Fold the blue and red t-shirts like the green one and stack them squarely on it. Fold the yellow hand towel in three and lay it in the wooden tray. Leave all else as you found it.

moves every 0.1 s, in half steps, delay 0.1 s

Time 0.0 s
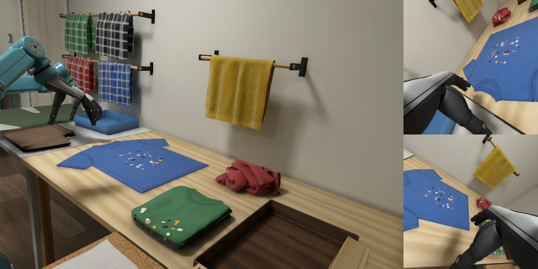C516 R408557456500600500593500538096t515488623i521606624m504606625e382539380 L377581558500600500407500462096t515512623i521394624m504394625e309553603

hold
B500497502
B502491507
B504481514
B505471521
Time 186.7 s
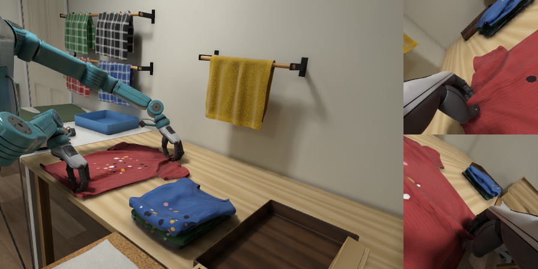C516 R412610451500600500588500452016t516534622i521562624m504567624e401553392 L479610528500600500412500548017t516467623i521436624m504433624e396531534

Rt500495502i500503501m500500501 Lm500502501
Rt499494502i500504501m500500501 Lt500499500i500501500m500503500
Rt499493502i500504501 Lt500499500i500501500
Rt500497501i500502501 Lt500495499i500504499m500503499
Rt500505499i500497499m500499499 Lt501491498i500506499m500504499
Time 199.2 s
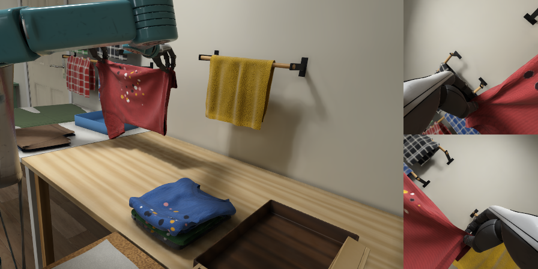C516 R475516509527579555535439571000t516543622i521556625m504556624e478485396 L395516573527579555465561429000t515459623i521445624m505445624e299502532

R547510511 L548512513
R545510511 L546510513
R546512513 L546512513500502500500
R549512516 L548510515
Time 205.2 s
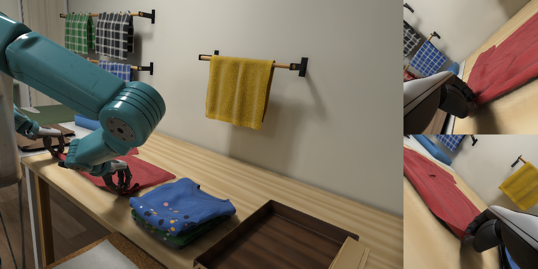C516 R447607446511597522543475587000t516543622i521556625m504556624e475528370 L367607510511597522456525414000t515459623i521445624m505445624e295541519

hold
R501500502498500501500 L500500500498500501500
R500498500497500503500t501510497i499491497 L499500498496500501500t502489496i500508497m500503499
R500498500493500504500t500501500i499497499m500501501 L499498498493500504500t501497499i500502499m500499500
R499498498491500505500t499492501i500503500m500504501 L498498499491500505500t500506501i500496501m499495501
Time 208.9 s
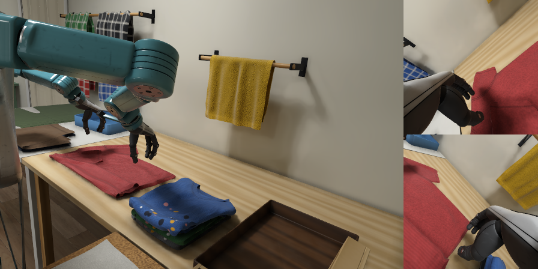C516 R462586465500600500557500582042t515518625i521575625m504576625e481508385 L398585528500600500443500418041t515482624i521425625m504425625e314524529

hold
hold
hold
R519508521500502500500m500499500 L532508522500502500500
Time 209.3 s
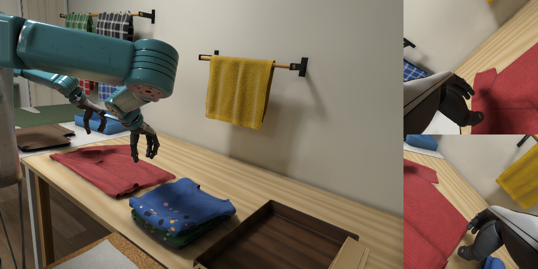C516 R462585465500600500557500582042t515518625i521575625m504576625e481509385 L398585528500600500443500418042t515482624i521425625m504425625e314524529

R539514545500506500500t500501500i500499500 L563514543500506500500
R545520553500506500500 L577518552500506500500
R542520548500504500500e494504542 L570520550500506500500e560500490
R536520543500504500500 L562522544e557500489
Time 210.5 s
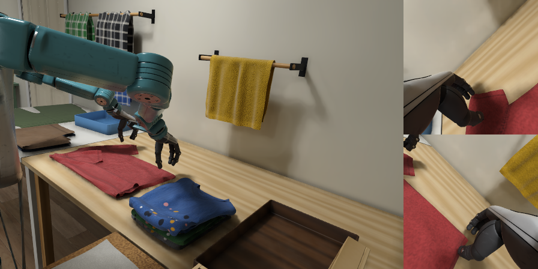C516 R479599485500600500562500578040t515519625i521574625m504574625e477516402 L428599549499600500437499422042t515482624i521425625m504425625e343529520

R506532505e491514513 L511532509
R503528503 L506528505
R501524502 L502524499
R500520500 L500520500
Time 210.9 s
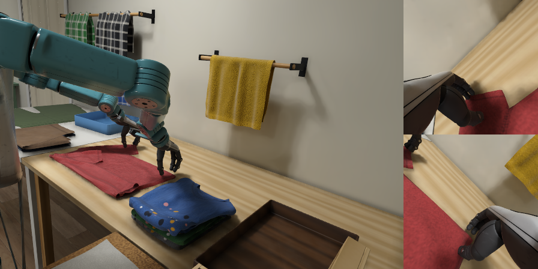C516 R480606486500600500562500578040t515519625i521574625m504574625e475519405 L430606551500600500438499422042t515482624i521425625m504425625e348532516

R500516500 L500516500
R500514500 L500512500
R500510500 L500508500
L500506500
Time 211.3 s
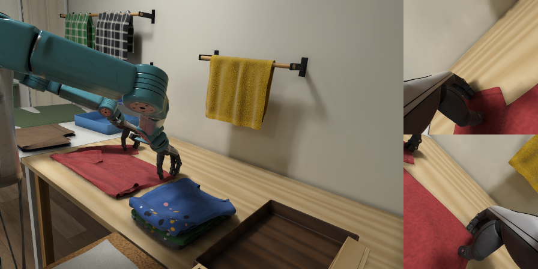C516 R480610486500600500562500578040t515519625i521574625m504574625e474522406 L430609551500600500438500422042t515482624i521425625m504425625e349534514

Rt501501500
L500506500500500500500
Li500499500
Rt501501500
R500506500t501503500i500498500m500498500 Lt500498500i500501500m500501500
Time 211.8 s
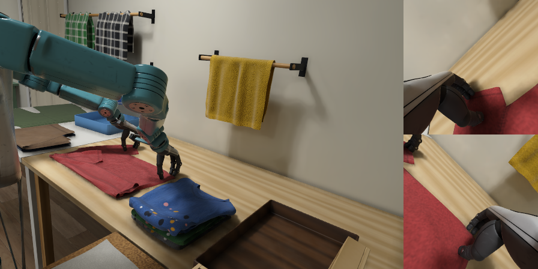C516 R480610486500600500562500578040t515519624i521574625m504574625e474522406 L430610551500600500437500422042t515482624i521425625m504425625e349534514

R499506498t501506499i500496499 L499506498t500494499i500503500
Rt501512498i500492499m500496499 L497506497t501487498i500507499m500504499
R499506498t502518496i500489498m500495499 Lt501482496i500511498m500506499
R498504499t501516496m500495498 L498504499t501485497i500510498
R497504497t501512497i499493498m500495499 L497504497t501489498i500508499m500505500
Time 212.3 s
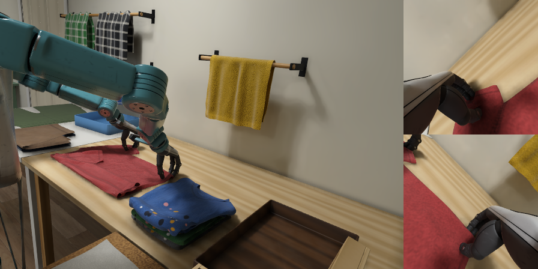C516 R480610486500600500562500578025t516528623i521566624m504570625e474522406 L430610550500600500437500422027t516472623i521431624m504428624e349534514

Rt500507499i499495499m500495499 Li500505500m500505500
R499500498 L497502497t500495499i500505499m500505499
R499500498t500504500i500497500m500497500 Lt500496499i500505499m500505499
R499500496t500504499i500496499m500497500 L498502499m500504500
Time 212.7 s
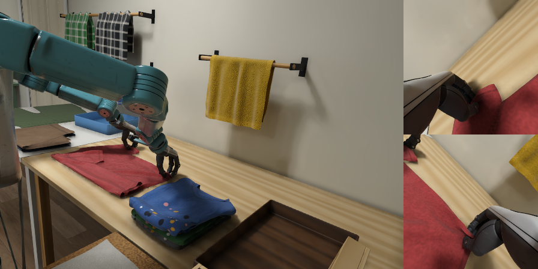C516 R480610485500600500562500578007t516540621i520559623m504564623e474522405 L430610550500600500437500422009t517461621i521440623m504435624e348535515

Rt500504499m500497500 L497502497t500497500
R499500496t500504499i500496499m501496500 Lt500497500i500503500m500502501
Rt500504499 L497502497t500496499m500502500
R498502499t500505499i500495500m500497500 Lt500495499i499505499m500503500
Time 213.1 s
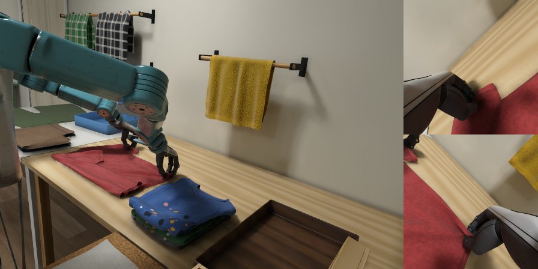C516 R479610485500600500562500578003t516541621i520558623m504561623e474522405 L429610549500600500437500422003t516459621i521442623m504439623e347535515

R498502499t500506499i500495499 L498502499m500503500
R497500497t500506498i500494498m500497499 L497502497t501494499i499505499
Rt500508498i500493498 Lt501493498i500506499m500503500
R498502499m500497499 L497502497i500507498
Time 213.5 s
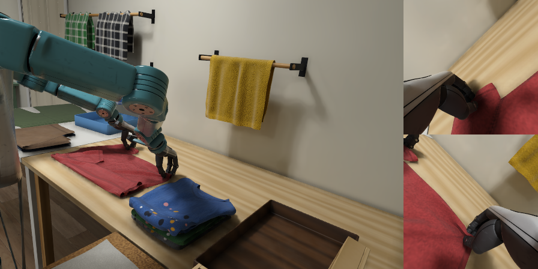C516 R479610484500600500562500578002t516542622i521557624m504559624e474522404 L429610549500600500438500422001t516458621i520442624m504441624e347535515

R498502499 Lt501493497i500508497m500503499
R497502497t500508497i500492497m500496499 L498504499t501492497i500508497
Ri500491497 L498504499
hold
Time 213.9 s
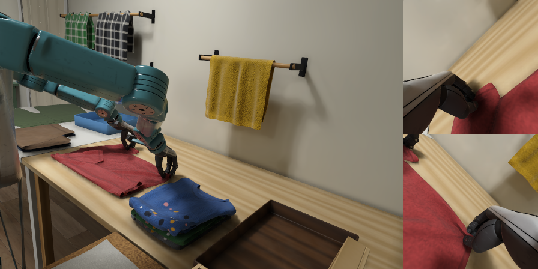C516 R479610484500600500562500578001t517542622i521558624m504558624e474522404 L429610548500600500438500422000t516458621i521443624m504443624e346535516

Rt500509497i499491497
hold
Rm500496499 Lm501502499
hold
hold
Rt500510496i500490497
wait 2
R499496498 L496488495e493488511
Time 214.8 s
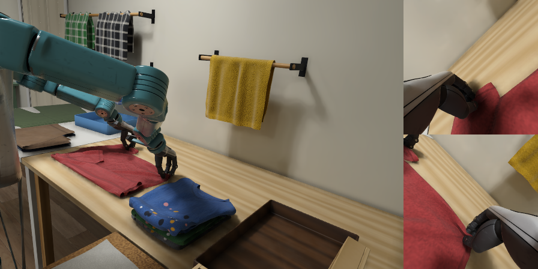C516 R478610484500600500562500578001t517541622i522557625m504557624e474522404 L428610548500600500438500422000t516457622i521443624m505444623e346535516

R497488497501500498500m500496499 L494474494502500499500
R497482497503500497500t500511496 L493466492
R498482494505500496500 L492468488501500498500
R498484494505500496500i499490496m501496498 L492466488503500497500
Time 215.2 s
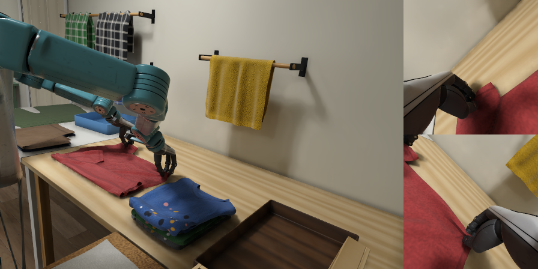C516 R478607483501600502562498578001t517541623i522557625m504557625e475521402 L427605546501600501438501422000t516457622i521443624m505444623e343532519

R496486495505500496500 L490468486
R496488495505500496500 L487470485503500497500
R496490493505500496500 L484472482503500497500
R493492492505500496500 L481472479503500497500
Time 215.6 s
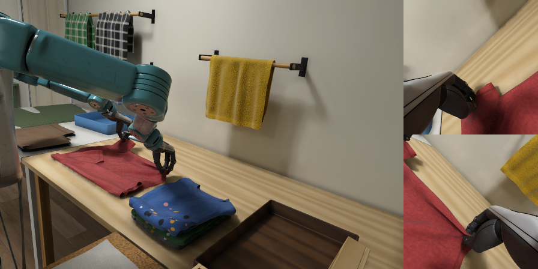C516 R477605482504600506562493578001t517541623i522557625m505556624e476521399 L425598544503600504438505422000t516457622i521443624m505444623e338530522

R495492489505500494500e503496491 L480472475503500497500
R493494490505500494500 L479476471505500496500
R493494492507500496500 L479480471505500496500e476492510
R493496490507500496500 L476486470505500496500e476494510
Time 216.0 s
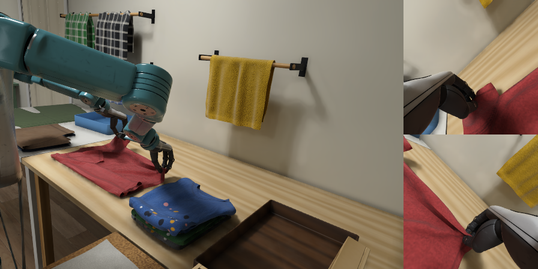C516 R476603480508599509562488578000t517541623i522557625m505556624e477521396 L420592538506600507438509422000t516457622i521443624m505444623e332529524

R493494490506500494500 L476488470507500496500
R493496490506500494500 L474492468507500496500
R493496492509500495500 L474492468506500494500
R491498490508500493500 L473494466506502494500
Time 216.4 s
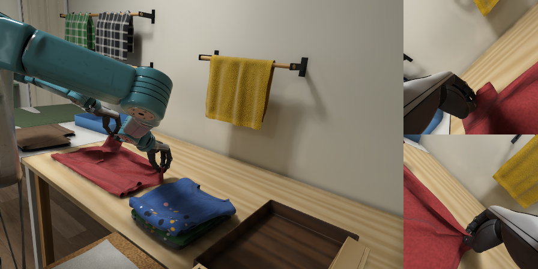C516 R475602478512598515561481577000t517541623i522557625m505556624e477522393 L415590532510599512438516423000t516457622i521443624m505444623e326529526

R490498488508500493500 L473496466508500493500
R490500488506500494500 L472504465508500493500
R492502488506500494500 L472508465507500496500e484514495
R492504488508500493500 L470514463507500496500e486514494
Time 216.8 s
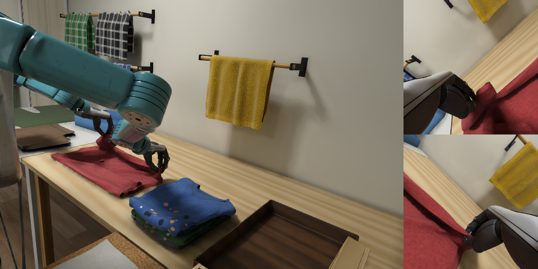C516 R473601476517597520560474576000t517541623i522557625m505556624e477525390 L409590525515597518439523424000t516457621i521443624m505444623e321532525

R492506488508500493500 L472518463508500493500e485518492
R491506490507500496500 L473522466506500494500
R491506492507500496500 L477520473507500496500
R493506492507500496500 L480520477505500496500
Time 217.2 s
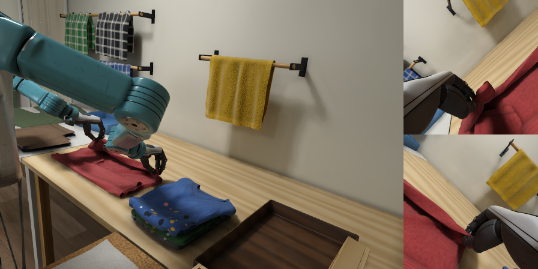C516 R471602474520594526559467574000t517541623i522557625m505556624e476527387 L404593517519595523440530426000t516457621i521443624m505444623e318536524

R493506492505500496500 L485518479505500496500
R496504493503500497500 L487520483505500496500
R496506495503500497500 L487520483503500497500
R496506495505500496500 L490520486503500497500
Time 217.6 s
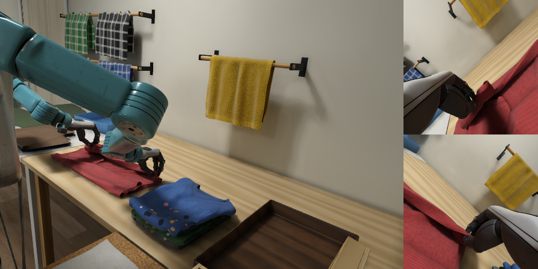C516 R470603472523593529558463573000t517541623i522557625m505557624e475529386 L400597513521594527441534427000t516457621i521443624m505444623e316540521

R494506495503500497500 L490520486503500497500
R496504495503500497500 L493520490
R497504497 L494520494502500499500
L498512499
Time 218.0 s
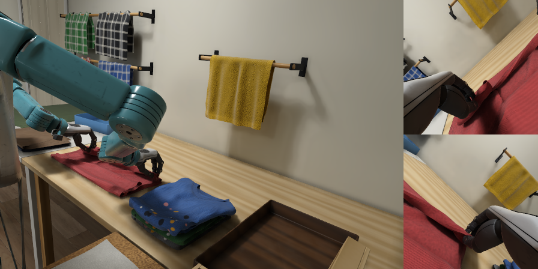C516 R469604472525591532557459571000t517541623i522557625m505557624e474531385 L399601511523593529442537427000t516457621i521442624m505444623e315544519

hold
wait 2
R497502497498500501500 L496504495e504498501
R496504495 L493508490
R496504493497500503500 L493510490498500501500
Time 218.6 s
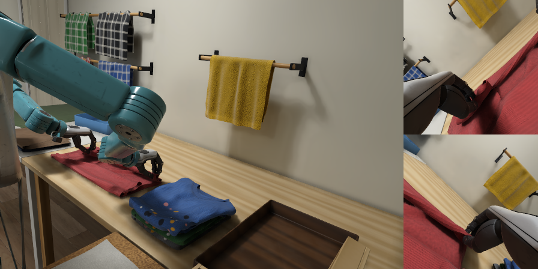C516 R469605471525592531557460572000t517541623i522557625m505557624e474532385 L398603511523593529442537428000t516457621i521442624m505444623e315544519

R493504492495500504500 L493508490
R494504494494500506500 L493506492497500503500
R496502495494500506500 L493504492497500503500
R497500497494500506500 L496502495495500504500
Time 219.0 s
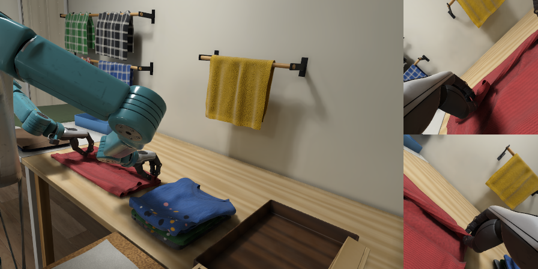C516 R468606470522593528558464573000t517541623i522557625m505557624e474531384 L396605508522594528441535427000t516457621i521442624m505444623e315545518

R497500497492500507500e507486508 L496500495492500507500t501493498i499508498
R499500496488500508500t499507497i499493497m500497499 L498498499490500509500t501495498i499507498m500501500
R499500498486500510500t499498500i499499499m500502500 L498500499488500510500
R498500499485500513500t498491502i499505501m499505501 L499500498485500511500t500499500i500504499m500499501
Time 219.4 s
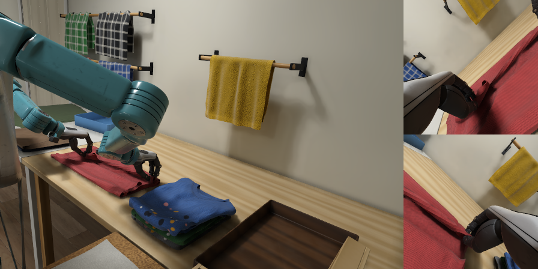C516 R467606469518596522560472575001t517541623i522557625m505557624e476529386 L395605507518596523440529425000t516457622i521443625m505444623e315544519

R498500499485500511500t498491502i500504501 L499500498485500513500t500505501i500499500m499496501
R498500499485500511500t499488502i500509501m500508501 L500500500485500513500t500513503i500492501m499491502e507482510
R499500498485500513500t499496500i500503500m500502500 L499500498483500513500t500510502i500495501m500495501
R499498498486500510500t500494500i500506500m500505500 L498498499485500511500t500512502i500491501m500493501
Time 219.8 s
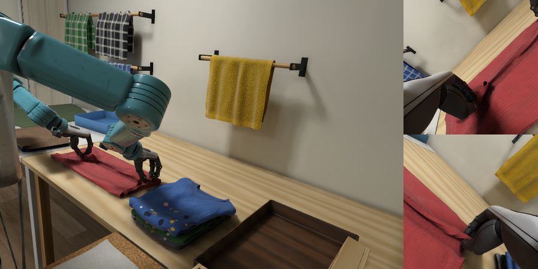C516 R466606468509599511562485577015t515532624i521562626m504562625e477525387 L395605506509599512438515423006t516462623i521441625m504440625e316542520

R499500496486500510500t500499500i500501500m500501500 L497500497486500510500t500504500i500498500m500499500
R499500496488500510500t500496500i500504500m500504500 L497500497488500510500t500505500i500495500m500495500
R497500497488500510500t500498500i500501500m500502500 L496500495488500510500t500501500i500499500m500499500
R495500497490500507500t500497500i500502500m500503500 L494500494490500507500t500503500i500497500m500497500
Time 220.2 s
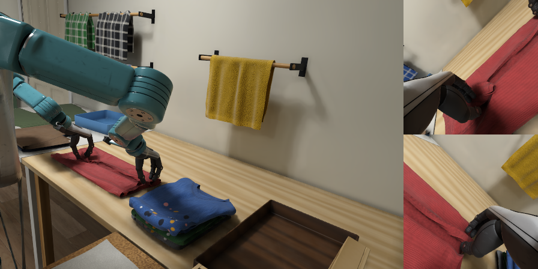C516 R466606467501600502562498578023t515528624i521566626m504566625e478522389 L394605505501600502437502422022t515472624i521435626m504435625e316540522

R494500495490500507500 L494500494492500507500
R496500493492500507500i500502500 L494502494492500507500t500502500i500498500m500498500
R496500495492500507500m500501500 L493502492490500507500t500502500m500498500
R496502493492500507500 L493502490490500507500i500499500
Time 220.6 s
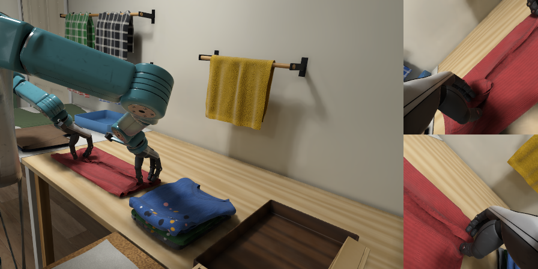C516 R464606465496600495562507578028t515525624i521568626m504569625e478520390 L393605504496600495438493422027t515474624i521432626m504432625e317539522

R494502494492500507500 L493500490492500507500
R496500493492500507500e503488510 L492502488494500506500
R496500493494500506500 L492502488494500506500e503494503
R497500497495500504500 L494500494
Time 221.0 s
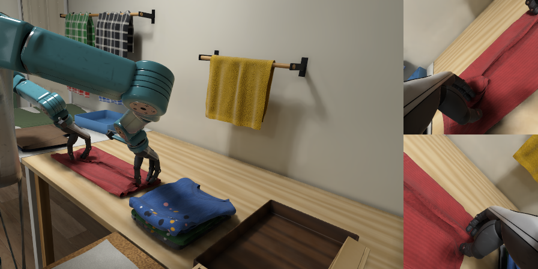C516 R463606464491599488562515577029t515525624i521569626m504569625e478518392 L391605501491599488438485423030t515476624i521431626m504431625e317538523

hold
hold
R500500500
hold
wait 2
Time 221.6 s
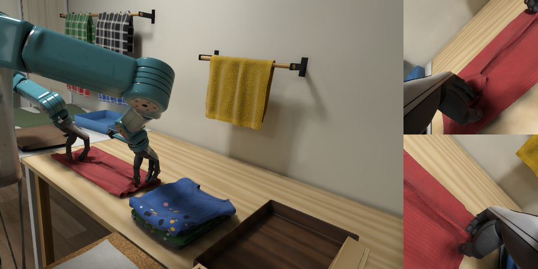C516 R463606463489598486561518577029t515525624i521569626m504569625e478517393 L390605500489599487438483423030t515476624i521431626m504431625e317537523

hold
L498502499
R500498500t500498500i500501500m500501500 L491502490
R500494500i500502500m500502500 L486502481
R498490501502500499500 L483502478
R498486499t500498500m500502500 L483502480
